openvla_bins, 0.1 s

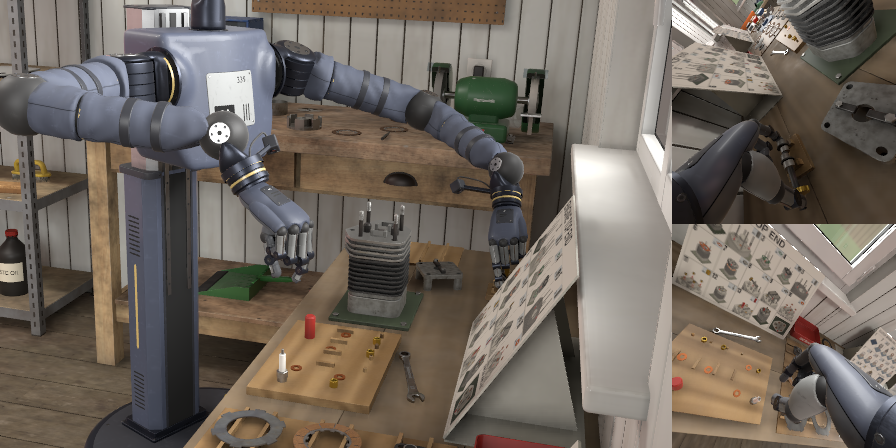R -74 71 1258, -4 96 29, 88 17 -45, 10, tips 15 29 124, 15 64 125, 7 44 74, -10 40 66, -21 39 60. L 337 103 1711, 11 96 26, 24 -28 93, 58, tips 15 3 125, 15 -95 126, 6 -45 63, -10 -42 56, -22 -42 51. Base. Camera 608, 4 -96 -29

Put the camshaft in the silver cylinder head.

128 128 128 128 128 128 27 128 128 128 128 128 128 128 128 128 128 128 128 128 128 128 128 126 127 128 128 128 114 128 128 128 128 128 128 128 128 128 128 128 128 128 128 128 128 128 128
